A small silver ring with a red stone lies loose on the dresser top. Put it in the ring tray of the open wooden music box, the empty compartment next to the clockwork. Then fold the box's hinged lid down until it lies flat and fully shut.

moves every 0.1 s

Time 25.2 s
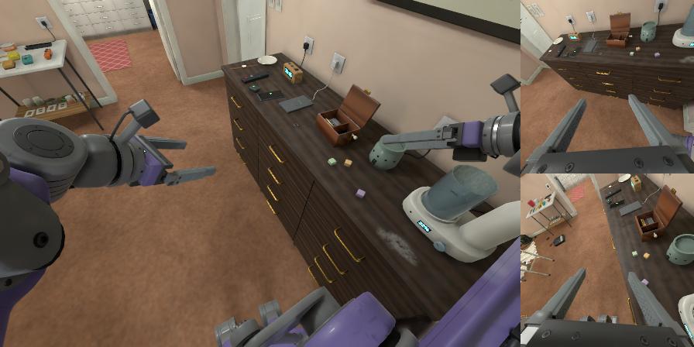C552 R576583339455567559589541521080e520557245 L465581326539566565575518437080e463557187

hold
R500497500 L500497500
R500489501e500490501 L500489501e500491500
R500481501e499480502 L499480501e500482500
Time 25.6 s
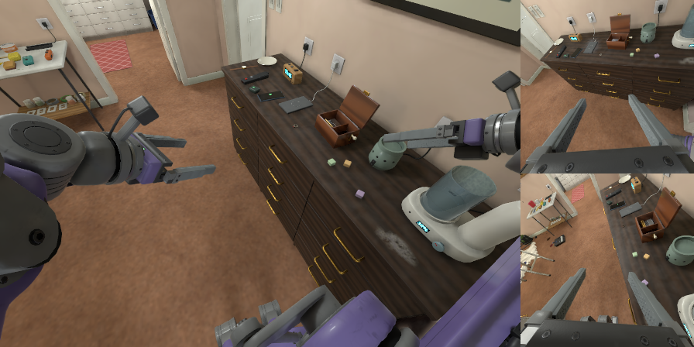C551 R576582340455567559589541521080e519558246 L465580326539565565575518437080e462559188

R499476502e498475502 L499475502e500478500
R499476502500500500500e498476502 L499477502500500500500e499480500
R500479500e497477503 L500479500e500481499
R501486498e496477502 L501486498e500483497
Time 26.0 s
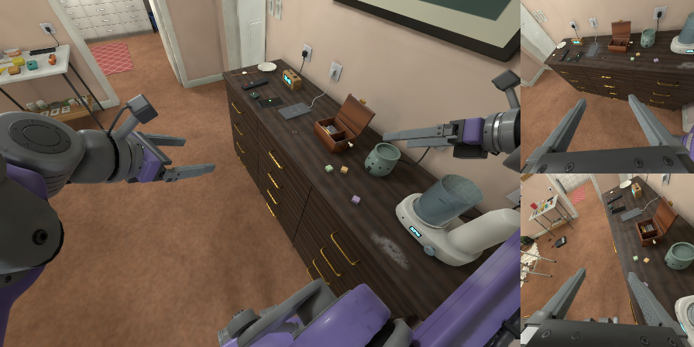C552 R576582340455567559589541521080e519556246 L465580326539565565575518437080e462559188

Re496485501 Le500490497
R500501500 L500502500
hold
hold
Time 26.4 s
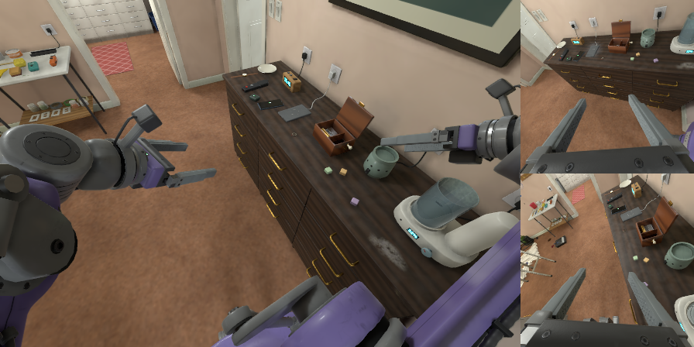C552 R576585340455567559589541521080e518556246 L465583326539566565575518437080e463560186

L501497498500500500500
hold
R497502506
R497504509499500499500
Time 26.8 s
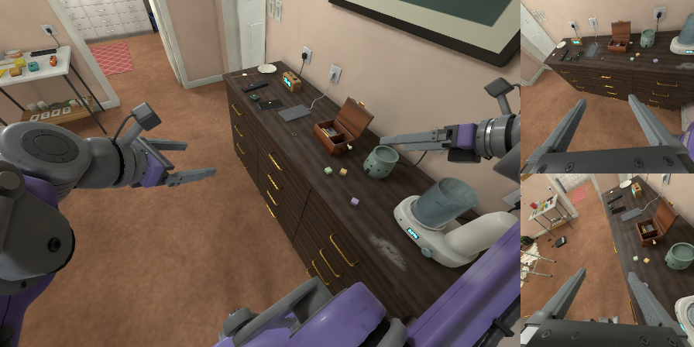C552 R576585341455567559589541521080e518556246 L465583326539566565575518437080e463560186

R496509516499499498500
R493515525500499497500
R490520535500499496500
R488523540499499495500
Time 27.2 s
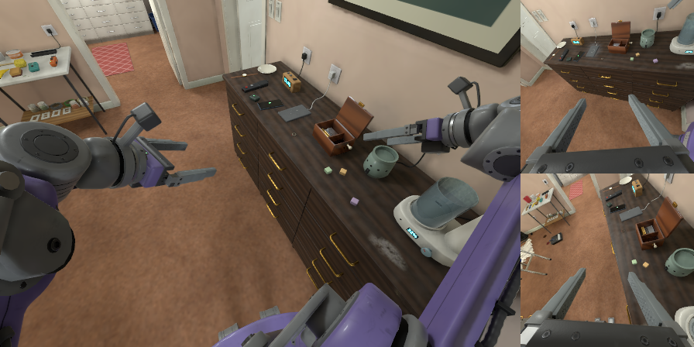C552 R572592353458570557591536522080e522556246 L465582326539566565575518437080e462560187

R488524542499499495500
R489524542499499496500 L500500500
R489525542499499496500
R488525542499499495495
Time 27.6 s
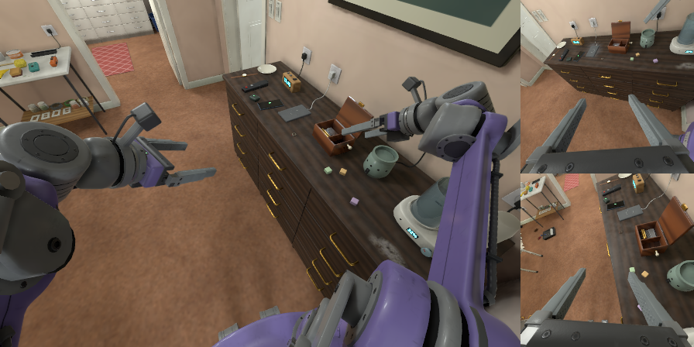C551 R567603372461574555592530524080e530554251 L465582326539566565575518437080e462560187

R488525542499499495500
R488525541500499495489
R488525541500499495500
R488525542499499495493
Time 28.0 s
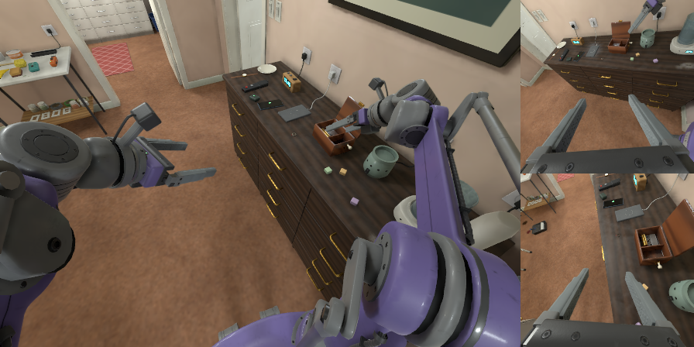C551 R561615390466577554594524525063e537554261 L465582326539566565575518437080e462560187

R488526542499499495500
R488526541499499496494
R488526541499499496500
R489526541499499495494
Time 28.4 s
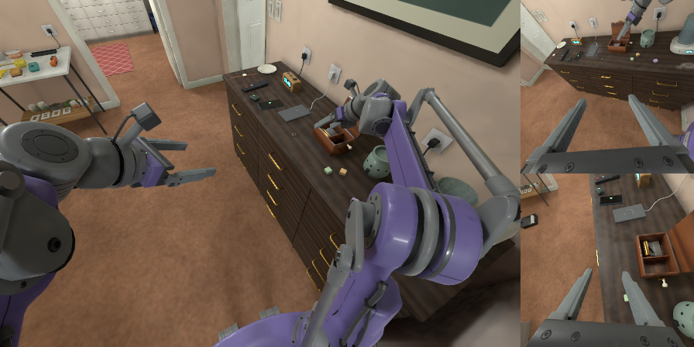C551 R556626408471580552595518526051e542558276 L465582326539566565575518437080e462560187

R489526540499499495500
R489526540500499495494
R488527540500499495500
R488528540499499495500
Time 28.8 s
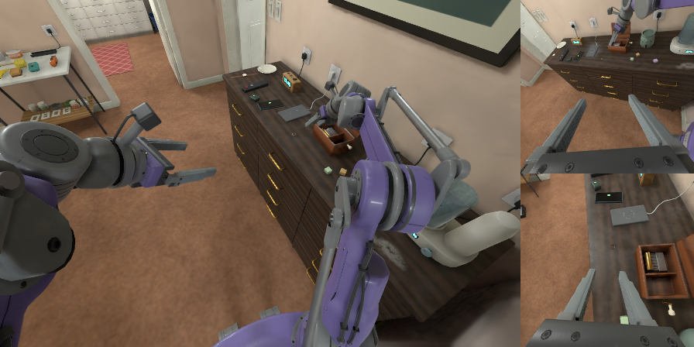C551 R551637424475583551595512528044e544565292 L465582326539566565575518437080e462560187

R488529540499498495500
R489529539499498496500
R490530538499499496500
R489531538499499495500
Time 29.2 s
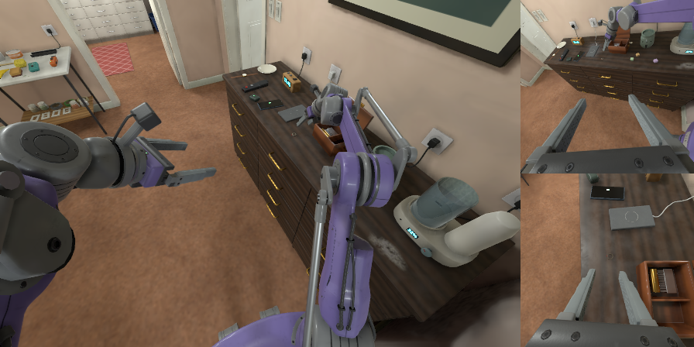C552 R545652443480586548595505530044e544577309 L465582326539566565575518437080e462560187

R489532536500499495500
R490534534500499497500
R492533529500500498500
R493531523500500498500
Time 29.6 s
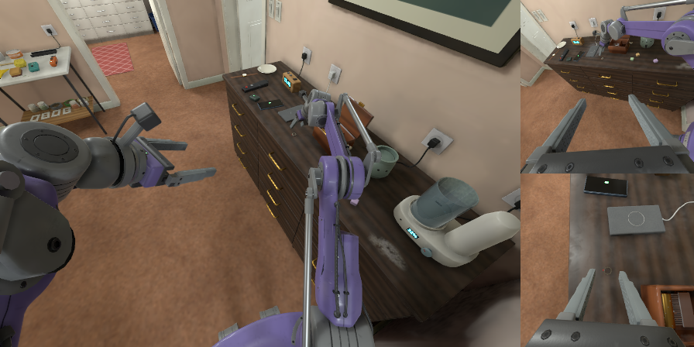C552 R541666457484587547595501531044e543595323 L465582326539566565575518437080e462560187

R496523516
R497515509
R499508504
hold
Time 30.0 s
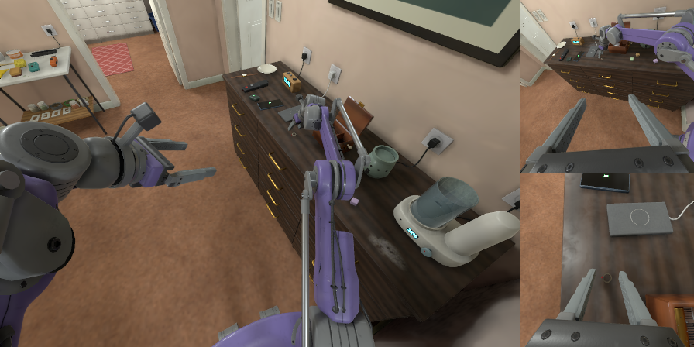C552 R540672460485587547595500531044e543603328 L465582326539566565575518437080e462560187

hold
hold
hold
hold
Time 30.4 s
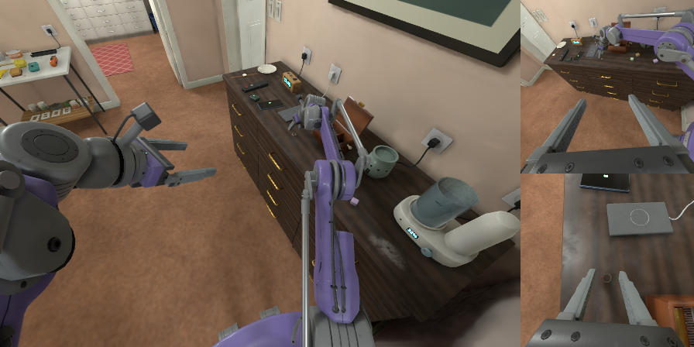C551 R540672460485587547595500531044e543603328 L465582326539566565575518437080e462560187

hold
R500501500
R500503500
R500505500
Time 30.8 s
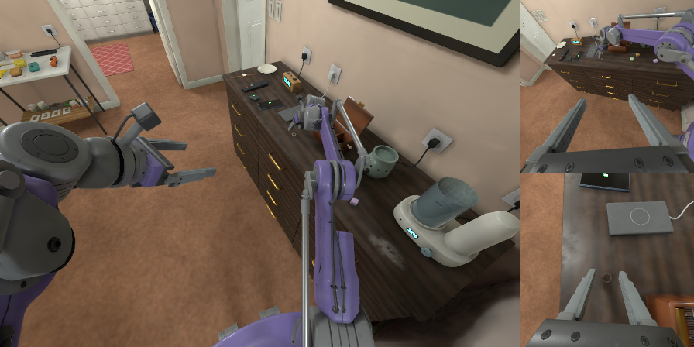C551 R540673460485587547595500531044e543603328 L465582326539566565575518437080e462560187

R500506500
R500506500
R500505500
R500505500
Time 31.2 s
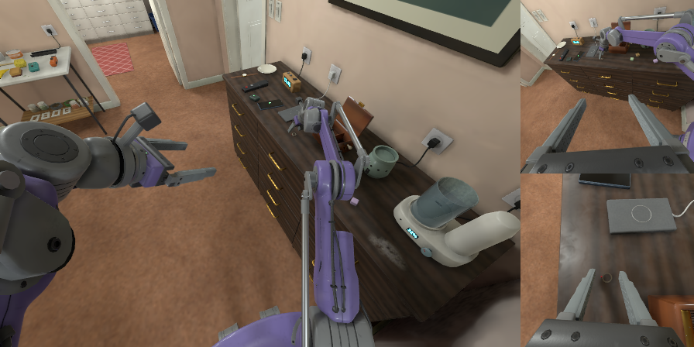C552 R540675460485587548595500531044e543604328 L465582326539566565575518437080e462560187

R500505500
R500506500
R500506500
R500505500
